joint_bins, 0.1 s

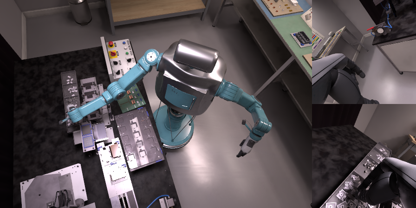R joints 62 23 12 37 -36 -96 107, 528 -599 322, 15 -14 -98, -67 -74 0, 0, tips 15 38 125, 16 53 125, 7 44 69. L joints -29 37 67 139 71 -92 -2, 265 465 424, 0 0 -100, -100 -1 0, 39, tips 15 -10 124, 15 -84 125, 6 -44 74. Torso joints 320. Base. Camera 798 84 1634, -42 -15 -89, -45 89 6

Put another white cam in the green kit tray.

128 128 128 131 128 125 126 0 128 128 128 128 128 128 128 128 128 128 128 128 128 128 128 128 104 128 128 128 128 128 128 128 128 128 128 128 128 128
